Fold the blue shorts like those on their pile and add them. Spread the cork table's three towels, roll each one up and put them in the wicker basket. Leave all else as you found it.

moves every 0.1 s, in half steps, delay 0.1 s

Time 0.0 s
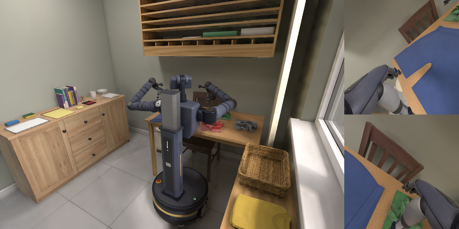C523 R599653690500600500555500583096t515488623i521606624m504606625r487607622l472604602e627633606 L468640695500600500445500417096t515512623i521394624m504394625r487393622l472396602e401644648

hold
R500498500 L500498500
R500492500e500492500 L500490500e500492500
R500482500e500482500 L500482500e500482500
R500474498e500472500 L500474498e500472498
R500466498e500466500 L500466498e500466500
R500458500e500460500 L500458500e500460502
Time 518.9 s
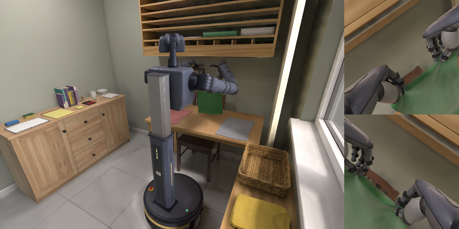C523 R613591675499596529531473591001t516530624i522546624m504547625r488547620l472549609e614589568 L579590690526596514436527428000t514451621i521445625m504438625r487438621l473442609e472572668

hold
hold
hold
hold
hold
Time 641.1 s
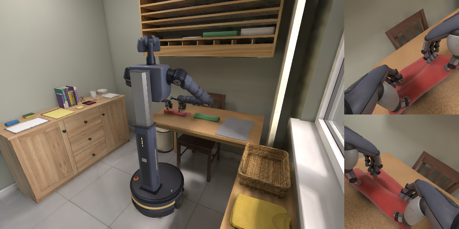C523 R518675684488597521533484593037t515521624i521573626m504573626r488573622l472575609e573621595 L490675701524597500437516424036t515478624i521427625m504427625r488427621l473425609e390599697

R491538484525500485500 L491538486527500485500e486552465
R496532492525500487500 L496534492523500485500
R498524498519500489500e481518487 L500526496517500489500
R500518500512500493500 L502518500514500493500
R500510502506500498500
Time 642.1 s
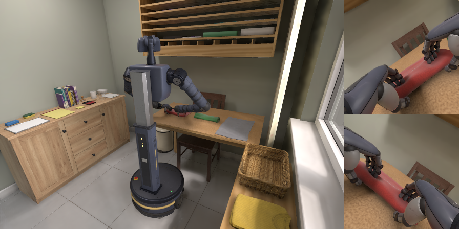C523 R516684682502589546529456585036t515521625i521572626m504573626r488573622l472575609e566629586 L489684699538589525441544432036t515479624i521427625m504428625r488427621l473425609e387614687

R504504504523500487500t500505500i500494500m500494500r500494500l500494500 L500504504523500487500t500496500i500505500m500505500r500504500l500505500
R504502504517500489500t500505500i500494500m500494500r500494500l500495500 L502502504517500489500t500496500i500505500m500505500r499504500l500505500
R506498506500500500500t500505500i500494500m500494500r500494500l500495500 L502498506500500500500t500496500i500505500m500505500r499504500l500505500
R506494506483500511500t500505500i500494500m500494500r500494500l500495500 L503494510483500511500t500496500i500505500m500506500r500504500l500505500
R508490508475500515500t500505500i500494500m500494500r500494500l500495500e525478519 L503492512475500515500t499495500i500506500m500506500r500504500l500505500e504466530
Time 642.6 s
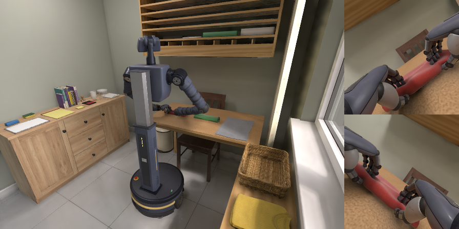C523 R518684684507583555526445580019t515529625i521563626m504563626r488563622l472565609e563632584 L490684701543583534444554438023t516473625i522435626m504436626r487433621l472434609e386618683

R506492508471500515500t500505500i500494500m500494500r500494500l500495500 L504492510473500515500t499495500i499506500m500506500r500504500l500505500e508462534
R506494508471500515500t500506499i500493499m500493499r500494499l500495500 L504492508471500517500t499494499i499506499m500507499r500504500l500504500
R506494506471500515500t499506499i500493499m500493499r500494499l500495500 L502492508471500517500t499493499i500507499m500507499r500504500l500505500
R506494506471500515500t499507499i500493499m500493499r500494500l500495500 L502494506473500517500i500507499m500507499r500504500l500505500
R504496504473500515500t499502499i500493499m500493499r500495500l501495500 L500496506475500515500t499498500i500506500m500507499r500504500l500505500
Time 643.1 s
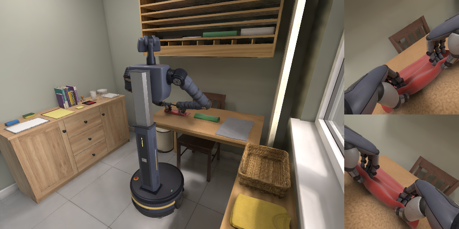C523 R519682685494595531532472591009t515532625i522556626m504555626r488555622l472557609e569626590 L490682702530595510438528427014t516470625i521442626m504442626r487440621l472441609e389608691

R502498500483500511500i499498499m500493499r500494500l501495500 L500498504482500509500t499498499i500507499m500503498r500504500l500505500
Rt500506499i499497499m500497499r500494499l500494500 Li500508499m500502498r500505500l500505500
Rt500512497i499495498m501498498 Li500508499r500505500l500505500
Rt501516496i500492497m501497497 Li499508498r500505500l501504500
Rt501518495i499491497m501495497 Lt500490498i499505498m500502499r500507500
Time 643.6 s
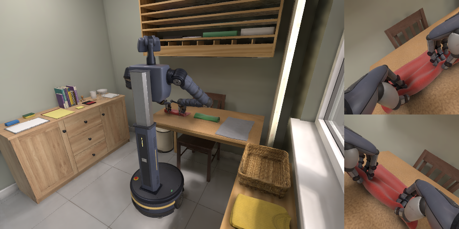C523 R519682685488597521533484593007t515532625i521554626m504553626r487548622l472549609e571623594 L490682702525597500436517425013t516474625i522447626m504444626r487446622l472449609e391603695

Lt500485497i499506498m500503499
Lt501481496i499508497m500504499
Lr501504499
R502500500498502500500m500495498 L498498502498500502500t501482495i499509497m501505498
R506492506488502507500 L500492508488500509500t500481495
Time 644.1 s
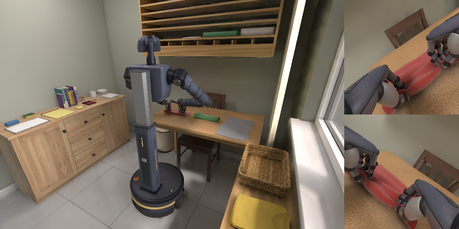C523 R519682685488597521533484593004t516534625i521553626m504553626r487548622l472549609e571622594 L490682702525597500436516425010t516472626i521449626m504445626r487450623l473451609e391603695

R511486511479500511500 L505486514479500513500e527452529
R513484517475500513500i500492497 L507482518475500515500e534442532
R515484521475500513500 L509482522477500515500t500482495e538442530
R515484523475500513500 L511486523477500515500e543442528
R517488525475500513500 L511488525475498515500
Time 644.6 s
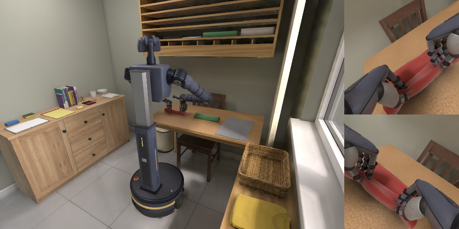C523 R521678688477597502534506594004t516534625i521553626m504552626r487547622l472549609e574617601 L492678705513597481435494424009t516471626i522448626m504446625r487452622l473451609e398592701

R519492527475500513500 L513492527475500515500
R520496531477500513500e498472542 L513496529477500515500
R520500531477502513500 L514500531477500515500
R521504529475502513500 L513504529477500515500
R519508527475500513500 L513506527477500515500
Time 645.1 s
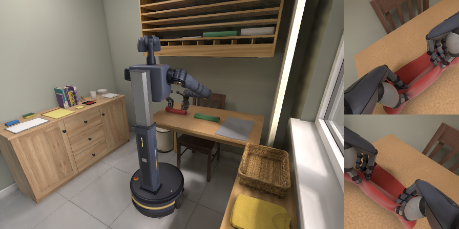C523 R525677695464591480532532589003t516534625i521553626m504552626r487547622l472549609e574610612 L495677712501591459439468428009t516471625i522449626m504446625r488452622l473451609e412580706

R517510525477500513500 L511510525477500513500
R515512523482500509500 L509512522483500511500
R513512517490500504500 L507514516490500506500
R511512511496500502500 L505514512
R508512508 L502512508498500502500
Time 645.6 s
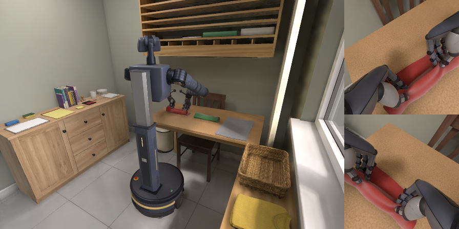C523 R528679700456583466528548583003t516534625i521553626m504552626r487547622l472549609e568609621 L498679717493583445442452434008t516470625i522449626m504446625r488452622l473451609e422586704

R506510504
hold
hold
R504504502506500494500 L500504504508500496500
R506506506513500489500t500511497i499496499m500500499r500504501l499504501 L504504508516500491500t500486496i499505498m500501499r499497500l498496501e492486504
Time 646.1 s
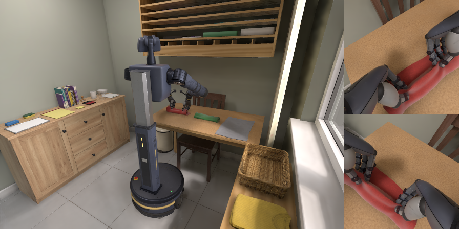C523 R528680701456583467527548583003t516534625i521553626m504551626r487547622l472549609e567609622 L499680717493583445442452434008t516470625i522449626m504446625r488452622l473451609e423588703

R506506508519500487500t499499498i500508500m500511500r499514502l498513502 L504504508519500489500t499498498i500490501m499491500r499486501l498490501
R506504506523500487500t499488499i500517500m500516500r499523501l500524501 L502502506523500489500t499508499i499480500m500484500r499477501l499478501
R502502506523500487500t499484500i500519499m500519500r500525501 L502502506525500487500t499510499i499478499m500487499r500476501l501477500
R502502506523500485500t499484500i500515499r501515499l502511499 L504500504523502487500t499511500i499483497m500487500r501487499l501484499e482492503
R500500504523500487500t499489500i500507500r501506498l501506499 L504500502521502487500t499506500i500492498m500493500r501494498l501493499
